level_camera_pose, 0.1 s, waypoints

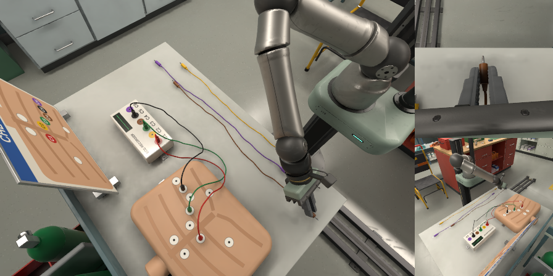R 319 694 120, 40 70 -59, -72 -15 -68, 11. Camera 741, 2 89 45, 100 -2 0
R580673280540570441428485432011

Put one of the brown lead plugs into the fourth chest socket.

R575669281534571438432473432000
